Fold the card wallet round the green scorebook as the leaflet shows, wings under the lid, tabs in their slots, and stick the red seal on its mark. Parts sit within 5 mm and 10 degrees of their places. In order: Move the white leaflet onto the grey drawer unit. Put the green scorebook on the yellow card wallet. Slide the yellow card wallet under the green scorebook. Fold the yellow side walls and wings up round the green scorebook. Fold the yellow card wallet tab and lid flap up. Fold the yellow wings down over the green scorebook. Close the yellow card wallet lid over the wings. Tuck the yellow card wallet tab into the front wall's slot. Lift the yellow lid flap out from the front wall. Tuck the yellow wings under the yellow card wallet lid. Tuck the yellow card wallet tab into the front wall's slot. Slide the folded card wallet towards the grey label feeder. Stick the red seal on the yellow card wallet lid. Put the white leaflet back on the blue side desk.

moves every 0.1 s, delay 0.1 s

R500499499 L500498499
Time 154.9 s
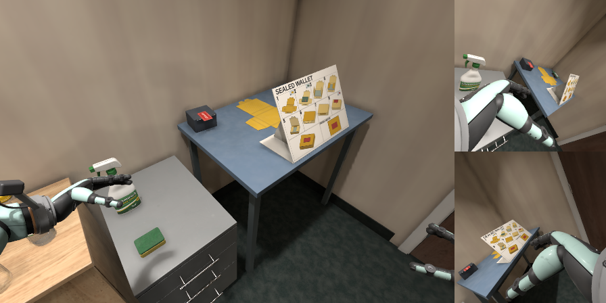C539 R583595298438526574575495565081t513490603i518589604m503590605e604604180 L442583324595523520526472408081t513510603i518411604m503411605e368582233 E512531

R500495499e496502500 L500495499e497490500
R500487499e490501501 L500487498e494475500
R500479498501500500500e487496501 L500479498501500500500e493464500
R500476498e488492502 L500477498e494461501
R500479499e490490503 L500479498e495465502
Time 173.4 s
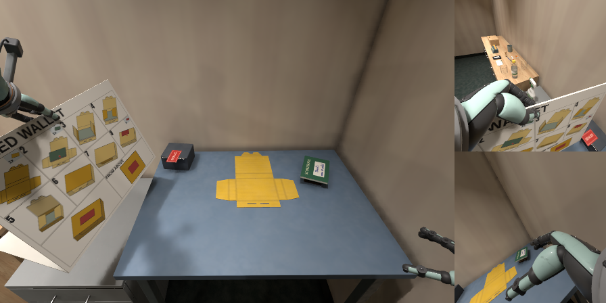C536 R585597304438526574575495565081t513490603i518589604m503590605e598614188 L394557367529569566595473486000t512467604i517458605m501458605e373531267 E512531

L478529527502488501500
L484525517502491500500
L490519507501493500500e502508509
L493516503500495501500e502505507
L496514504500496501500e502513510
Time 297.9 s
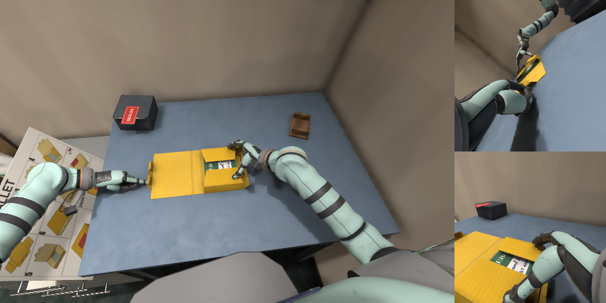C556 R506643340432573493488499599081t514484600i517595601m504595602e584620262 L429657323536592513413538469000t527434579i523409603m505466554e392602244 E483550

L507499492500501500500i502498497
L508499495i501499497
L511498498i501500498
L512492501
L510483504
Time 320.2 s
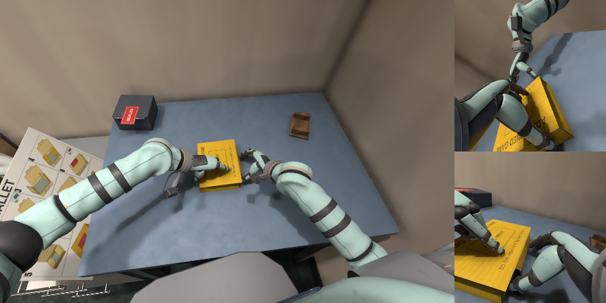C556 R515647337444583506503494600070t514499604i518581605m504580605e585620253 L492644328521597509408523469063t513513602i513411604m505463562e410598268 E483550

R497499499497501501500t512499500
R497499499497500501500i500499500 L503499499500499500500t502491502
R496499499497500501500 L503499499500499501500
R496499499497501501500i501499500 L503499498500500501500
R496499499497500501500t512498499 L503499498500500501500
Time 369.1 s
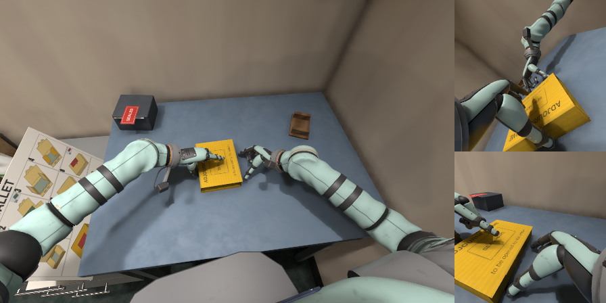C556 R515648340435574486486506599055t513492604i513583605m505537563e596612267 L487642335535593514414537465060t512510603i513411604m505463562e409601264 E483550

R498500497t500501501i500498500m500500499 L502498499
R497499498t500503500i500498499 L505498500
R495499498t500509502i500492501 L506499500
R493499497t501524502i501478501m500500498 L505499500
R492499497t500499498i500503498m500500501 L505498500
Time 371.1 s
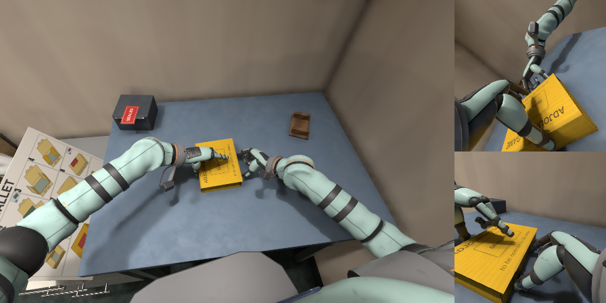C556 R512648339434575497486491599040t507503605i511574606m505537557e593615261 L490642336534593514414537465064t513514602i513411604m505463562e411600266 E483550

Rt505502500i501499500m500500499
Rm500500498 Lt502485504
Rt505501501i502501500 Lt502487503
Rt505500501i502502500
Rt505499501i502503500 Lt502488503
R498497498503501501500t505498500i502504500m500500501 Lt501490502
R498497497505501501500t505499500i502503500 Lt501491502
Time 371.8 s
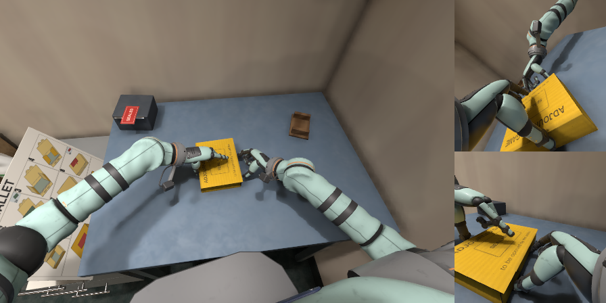C556 R512648339433575500486488598040t507502605i511573605m505537555e593615260 L490642336533593514414536465063t513512602i513411604m505463562e411600266 E483550

R498496497507501502500t505502500i502500500 L503499499t501493501
R498496497507502502500i502500500 Lt501495500
R498496497507503501500t505501500i502501500m500500499 Lt502495500
R498496497507503501500t505499500i502502500
R498497497507502502500m500500501 Lt502494501
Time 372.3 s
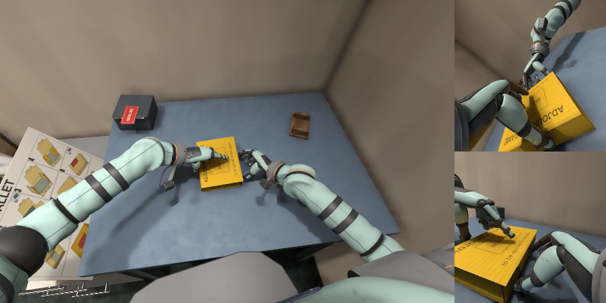C556 R513647338433573510490478597042t508502604i511574605m505537556e591617253 L490642336534593514414536465061t513511602i513411604m505463562e411600266 E483550

R498496498507502502500t505498501i502503500
R497497498505501501500i502504500m500500502
Rt504498501m500500502
Rm500500502
Rt502502500i501497500
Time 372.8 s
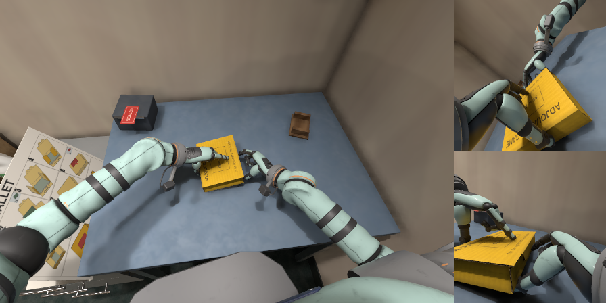C556 R513646338432571516492470595046t511499605i511579605m505537558e590618250 L491642336534593514414537465060t514510602i513411604m505463562e412601266 E483550

Rt502507501i501493501m500500499 Lt500496501
Rt502508501i501491501m500500497
Rt502505500i502493501
Rt502501500i502497501m500500497 Lt500495501
Rt503499500i502499500
R498499499500500500500t502497500
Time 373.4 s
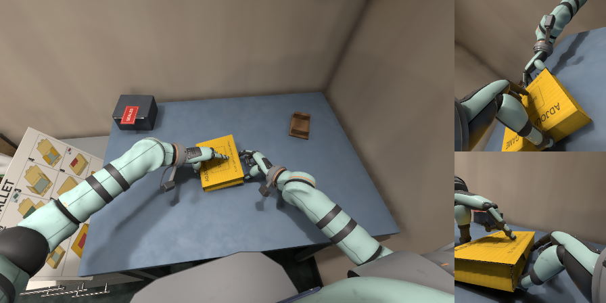C556 R513646338432571517492470595041t510504605i511577605m505537555e589618250 L491642336534593514414537465060t513510602i513411604m505463562e412601266 E483550

Ri501500500m500500501
Rt502497500m500500502
Ri501501500m500500503
hold
Rt503500500i502499500
Rt503501500i502498501
Rm500500499
Rt502500500 Lt500495501
Rt502498500i501499500
Ri501500500
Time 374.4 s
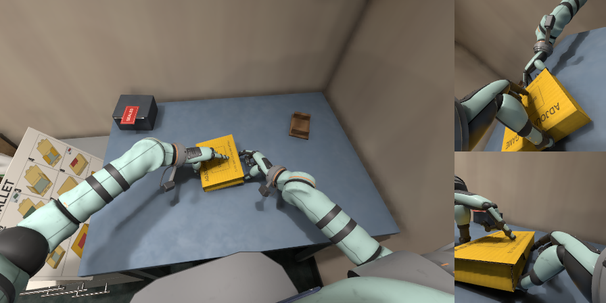C556 R512646338432571517492470595043t510502605i511577605m505537558e589618250 L491642336534593514414537465060t513510602i513411604m505463562e412601266 E483550

Rm500500501
Rt502498500
hold
Ri501501500m500500501
hold
Rt502500500i501499500
Rt502501500i501498500m500500499
hold
Rt502500500
Rt502498500i501500501
hold
Rt502497500i501501500m500500501
hold
Rt503499500i502500500
R498500499498498500500t503501500i502498500
R498503500495496500500t503502500i502497500m500500499
R498504501492494499500m500500498
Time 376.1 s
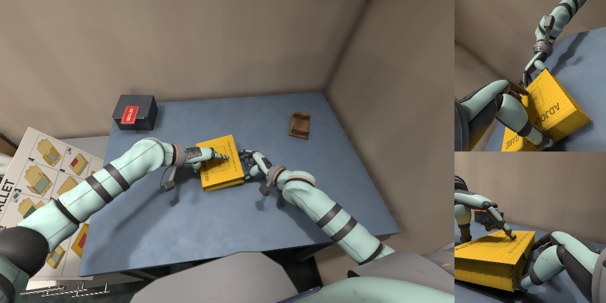C556 R512647338432572513490473596043t510503605i511579604m505537558e591617253 L491642336534593514414537465060t513510602i513411604m505463562e412601266 E483550

R498503501491492498500t502499500i501497501
R498502502491492498500t502497500i502498501
R499503501490492498500i502498501m500500501
R500502500490492498500t501496500m500500502
R500502500490492498500
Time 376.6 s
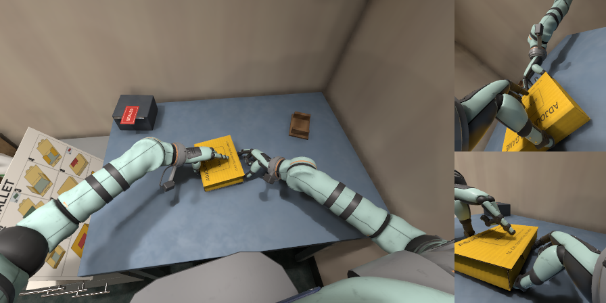C556 R513649339433574492477489597045t512502605i510582604m505537557e600609269 L491642336534593514414537465060t513510602i513411604m505463562e411601266 E483550

R500501500491494497500m500500502
R501499500491497497500t501500500i502495501
R505495500494504498500t501505500i502491501m500500499
R509492500498510499500t501508500i502490501m500500497
R507494499500508500500
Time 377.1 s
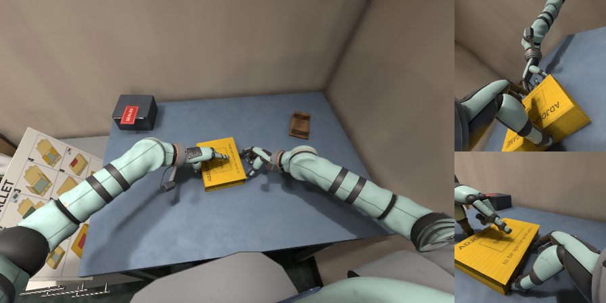C556 R516649339435575485480502598039t512504605i512574605m505537558e602605272 L491642336534593514414537465057t513506603i513411604m505463562e412601265 E483550

R503497499500503500500t501494498i501508499m500500505 Lt500500501
Ri500509499m500500505 Lt500503500
Rm500500505 Lt500504500
hold
Lt500502500
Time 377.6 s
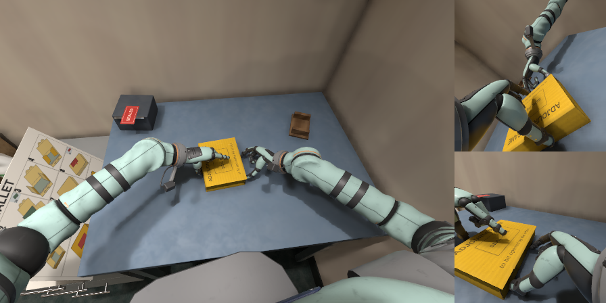C556 R517648339435575487482502598047t513499604i512580604m505536562e602606271 L491642336535593514414537465060t513510603i513411604m505463562e412601266 E483550

hold
hold
R499498499500500501500
hold
hold
R505497500 L502490499497498507500
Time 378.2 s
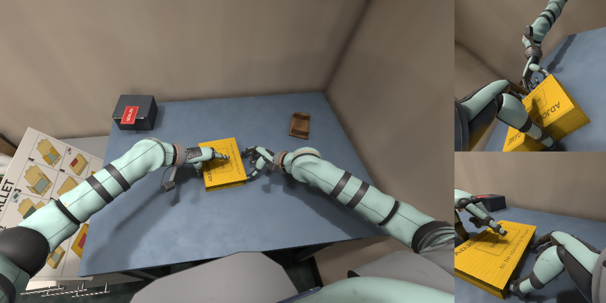C556 R516648339434574487482502598048t513498603i512580604m505536562e602606271 L491642336535593514414537465061t513510603i513411604m505463562e412601266 E483550

R510497501500501500500t499501499i500498497 L506483500494497514500
R508498500501503502500t500503499i500498500 L513490500493498516500
R503499498502505505500t500509501i500491501m500500498 L520500499493499516500
R500500496503506506500t500502497i500497495m500501500 L517505499493499516500
R499500495504507506500t500502494i500498494m500500501 L511506499494500514500
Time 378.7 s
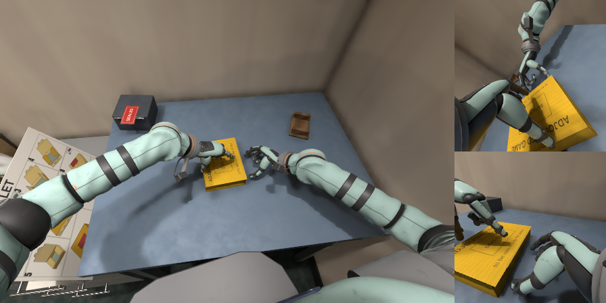C556 R519648339430571492487499599040t513503603i512575604m505537562e603607265 L497640336509599504409510460061t513510603i513411604m505463562e418589279 E483550

R499500495503507506500i500501494m500500501 L505505499497500508500
R499500495503507506500t500502494i500498494 L500504499499500503500
R498500495503506506500t500504494i500496494 L499504498500500502500
R498500496503506506500t500505494i500496495 L499505499499500502500
R499500497503507506500t500504496i501496497 L500504499
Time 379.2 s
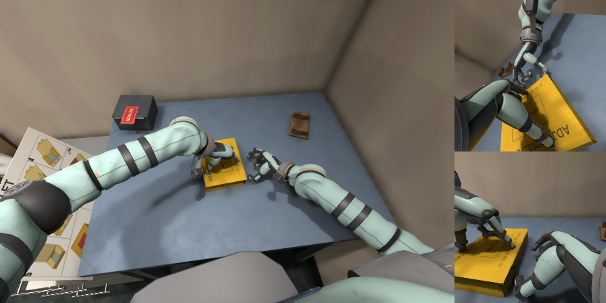C556 R519648338422563505500493600034t513507594i513570593m505537563e598613255 L499643336498600500409498459061t513510603i512410603m505463562e423587282 E483550

R500500498503507506500t500504498i501496499 Li501502501
R499500498504507506500t500504499i500496500 L499504499500500501500
R499500498503506506500i500497500 Li501503501
R500499498502504504500t500503499
Rt501506499i501495499m500500498
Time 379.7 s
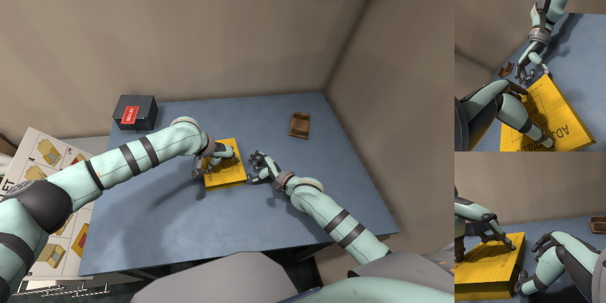C556 R519649338417553517513488598026t513513591i513565592m505537563e592617247 L499643336498600500409498459062t513511603i512409603m505463562e423588282 E483550

R500499500500500500500t500501500i500499500m500500499
Rt500502500i500497499m500500499 Li501504502
Rt500498500i500502500m500500501
Rt500499500 Li501505502
R499499499500499500500
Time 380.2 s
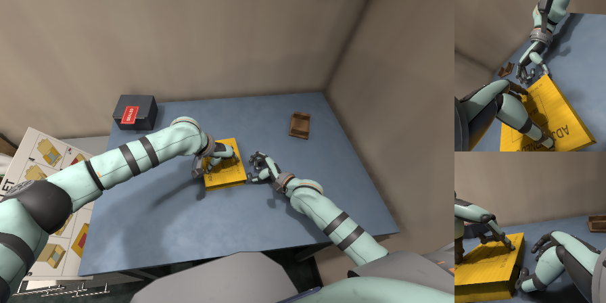C556 R519649338417553518514488598022t513515590i514563591m505537562e592617247 L499643336498600500409498459062t513511603i512410603m505463562e423588282 E483550

R496499500500494500500 L499505499i502505502
R493498501500489500500 L499506499
R492499501500488500500
R493499501500488500500 Li502505502
R494498501500492500500 Lt501498501
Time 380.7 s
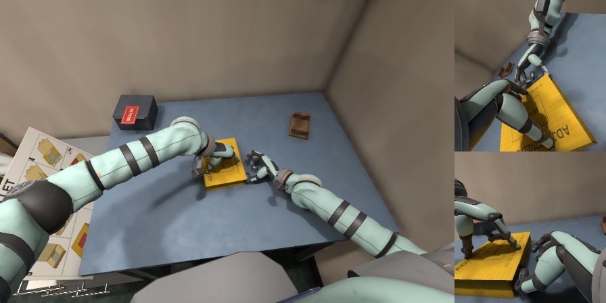C556 R515649338415552505499488599023t513515590i514564591m505537562e602609263 L499643336499600500409499459062t513511603i513410604m505463562e423588282 E483550

R495499501 Li501505502
R495499501 Li501505502
R495498503
R495499504 Lt500497501
R496499505t502499501 Li502505502
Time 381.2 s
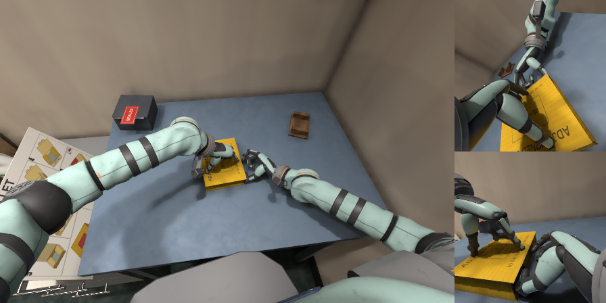C556 R513649339415553501494488599023t511515590i514564591m505537562e602607267 L499643336499600500409499459062t513512603i513411604m505463562e423588282 E483550

R496499504t503499501
R496499504
hold
Rt504500501 Lt501496501
Rt504501501
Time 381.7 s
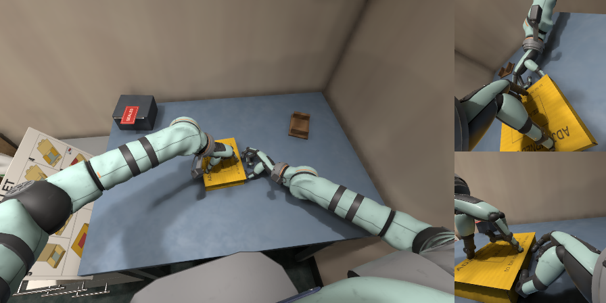C556 R513649341415553501493488599025t512513590i514564591m505537562e602607269 L499643336499600500409499459062t512512603i512411604m505463562e423588282 E483550

hold
hold
R497498502t504502501
R499498503 Lt501496502
R500498503t505502500 Li503505502
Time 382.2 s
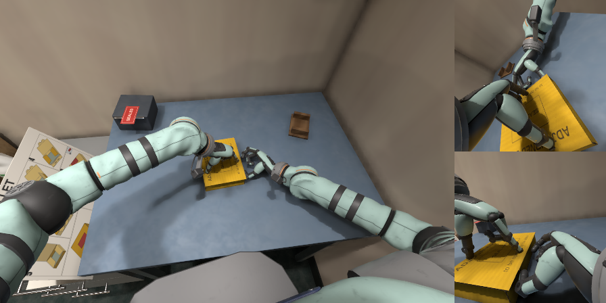C556 R514649341415553501493488599026t513512591i514564591m505537562e602607269 L499643336499600500409499459062t512511603i512411604m505463562e423588282 E483550

R500498503t504503500 Lt502495502
R501498503t504504499
R501497502t503505499
R501497502 Li503506502
Rt502506498
Rt502507498
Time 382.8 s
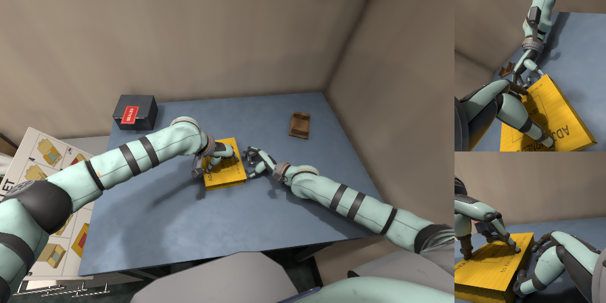C556 R515649341415553501494487599027t515511592i514564591m505537562e603606270 L499643336498600500409499459061t513510603i513410603m505463562e423588282 E483550

Rt502507497 Lt501496501
Rt502508497
Li503508503
Rt502507497 Lt501497501i503509503
hold
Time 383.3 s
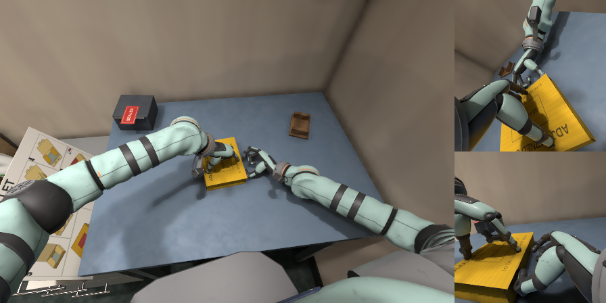C556 R515649341415553501494487599024t514514591i514564591m505537562e603606269 L499643336498600500409498459061t513510603i512409603m505463562e423588282 E483550

Rt502507496 Li503510504
R501496503500502500500 Li504510504
R502496505500504500500 Lt500498501i504511504
R503496505500505500500t502504497 Lt500499500
R504496504500505500500
R504496504500505500500t501503497 Lt501501500i505511504
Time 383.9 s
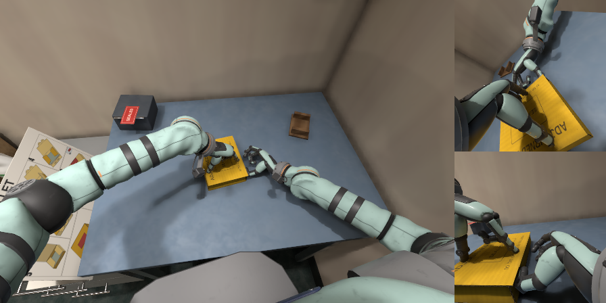C556 R515649342415553506499488599022t515516591i514564591m505537562e599610264 L499643337498600500409498458059t513508604i512410603m505463562e423587282 E483550

R504496504500505500500t500503497
R504496503 Lt501503499
Rt499503496
Rt498504496 Lt501504499
hold
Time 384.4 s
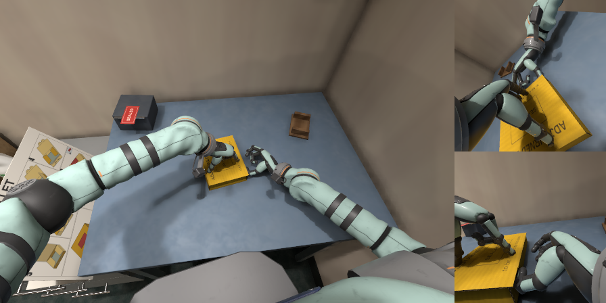C556 R516649343416553510504487599024t516515591i514564591m505537562e597613260 L499643337498600500409498458058t513508604i512411604m505463562e424587282 E483550

R502496502499501501500t499503496 L498507496t501505499
R503496502499506501500 L498508496t500505498
R505496502500511500500t500503495 L498510497t500505498
R507497503500514500500t501503495 Lt500505498i505511503
R507497503500514500500 L497510496
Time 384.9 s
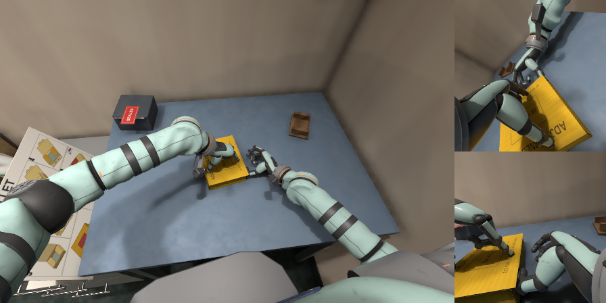C556 R517649344418553521518488598025t515513591i514564591m505537562e587620250 L499643337499600500409499458060t513510603i512410604m505463562e424588282 E483550

R507498504500514500500t502504494 Lt501504499
R507498504500513500500t502505494 Lt502504499i505513504
Lt503503499
Rt502500498 Lt502502499i506513504
Rt502498499 Lt501502499
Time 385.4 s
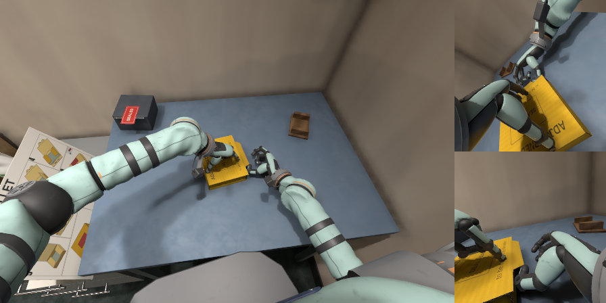C555 R520649345422553534532487594020t517518588i514564591m505537562e575623241 L499643337499600501409499458062t513512603i512410603m505463562e423588282 E483550

hold
Rt501497500
Rt501497500
Rt501497500
Rt501497500 Lt501501500
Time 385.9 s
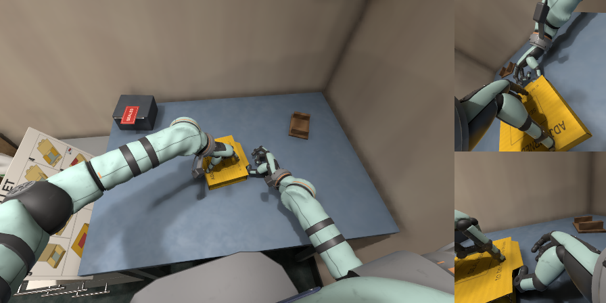C556 R520649345422553534532487594022t516516589i514564591m505537562e575623241 L499643337500600501409500458062t513512603i512411604m505463562e423588282 E483550

Rt501497500
hold
Rt502497500
Lt501500500
Li506513504
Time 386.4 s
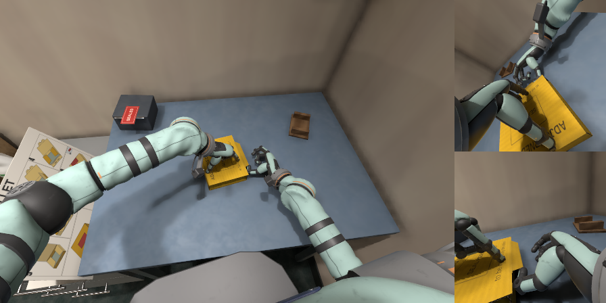C556 R520649345422553534532487594025t516513590i514564591m505537562e574623241 L499643337499600500409500458062t513512603i513411604m505463562e423588282 E483550

Lt500499500i506514504
hold
Rt502500500 Lt501499500i506515504
R500498499 L498504496497501505500t502499500
R500498498 L499496496496501509500t501499500
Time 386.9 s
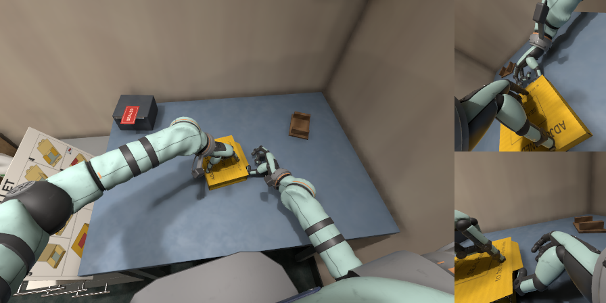C556 R520649345422553534532487594025t517513590i514564591m505537562e575623240 L499643337498600499409498458061t514511603i514411604m505463562e423587282 E483550

R500494497 L500490497496502508500t501500500
R501487496 L499487497499502502500
R504483494 L496485496502501496500t500500501i500506501
R509484492t498501500 L493486496504500491500i499501500
R509489497499497499500t496501500 L492488496505500488500i497494498
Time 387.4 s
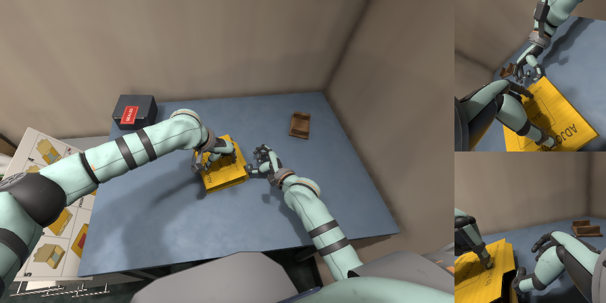C556 R522643342422553534533488594025t518513590i514564591m505537562e576623237 L498636335499600500409499459054t515511603i518425608m505463562e419585282 E483550

R506493506498490496500 L491489496506500487500t498500500i497491498
R503495512498485494500 L490489496505500488500i496489497
R503496513497484493500t499500500 L490490496505500489500i499491498
R503496513497484493500 L490492496504501490500i498494498
R502495512497484493500 L490492495504501490500
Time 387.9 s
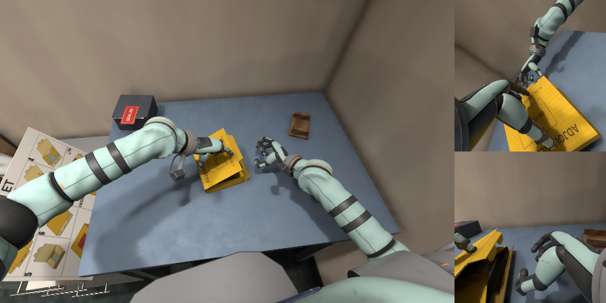C556 R524641347422562512507490599024t514514590i514564591m505537562e597613257 L493631334520597510411523460061t513511603i514411604m505463562e408591273 E483550

R501495511497484493500 L492493496503500492500
R501496509497483493500
R501497507497483493500
R500498505497484493500e507470537
R499497503497488494500
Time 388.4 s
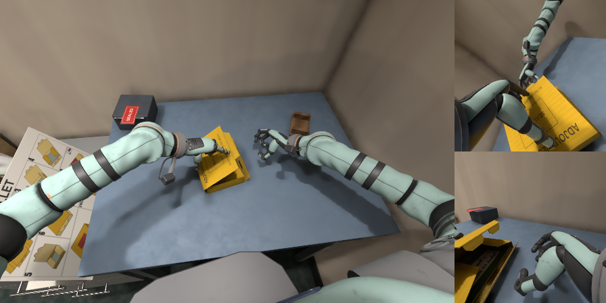C556 R525641351432572485476497597024t514514590i514564591m505537562e608594281 L491630333527595512413530461060t513511603i513413605m505463562e406593270 E483550

R499497500499494497500
Li499496499
hold
Li500498499
Rt499500502i499502502m500500501
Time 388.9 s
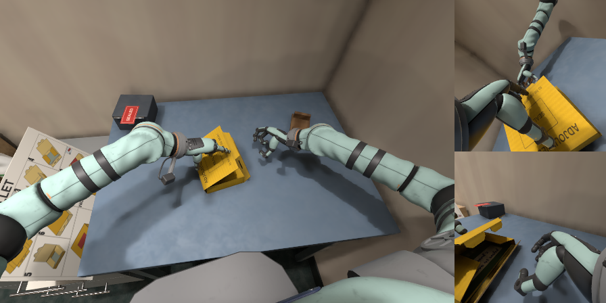C556 R525640352435573481471498596024t514514590i514564591m505537562e608592284 L492630333527595512413530461061t513511603i513411604m505463562e406592270 E483550

Rt500492508i499513505m499502510
Rt500479511i501529504m498523529
Rt500467505i503537498m498555532
Rt499464492i505531494m499567517 Li500501500
Rt498475489i504518494m500549501
